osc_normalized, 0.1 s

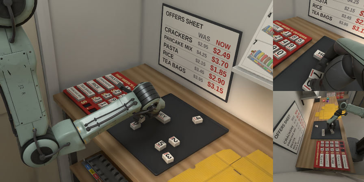R 477 197 57, -19 35 -92, 86 51 2, 12, tips 20 33 149, 21 76 150, 8 52 86, -13 48 77. Camera 100 -685 775, 32 78 -53, 93 -36 2

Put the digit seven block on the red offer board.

[-0.048, 0.064, -0.003, -0.005, 0.000, 0.164, 0.85, 0.000, 0.000, 0.000, 0.000, 0.000, 0.000, 0.000, 0.000, 0.000, 0.000, 0.000, 0.000]
